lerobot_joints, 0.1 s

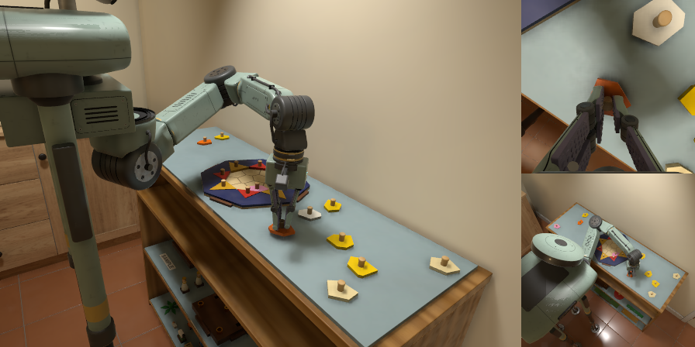R joints -30 108 75 129 -114 -90 -146, 497 -222 45, 0 0 -100, 70 -72 0, 11. Torso joints 599. Base. Camera 71 -745 457, 52 75 -41, 84 -55 5
{"j1.pos": -29.6, "j2.pos": 108.3, "j3.pos": 75.0, "j4.pos": 128.6, "j5.pos": -113.8, "j6.pos": -89.7, "j7.pos": -145.7, "grip.pos": 9, "t1.pos": 598.5, "forward.pos": 0.0, "left.pos": 0.0, "turn_left.pos": 0.0}

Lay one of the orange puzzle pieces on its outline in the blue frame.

{"j1.pos": -30.8, "j2.pos": 108.5, "j3.pos": 71.7, "j4.pos": 127.3, "j5.pos": -115.9, "j6.pos": -92.5, "j7.pos": -141.6, "grip.pos": 0, "t1.pos": 598.5, "forward.pos": -0.1, "left.pos": 0.0, "turn_left.pos": 0.0}
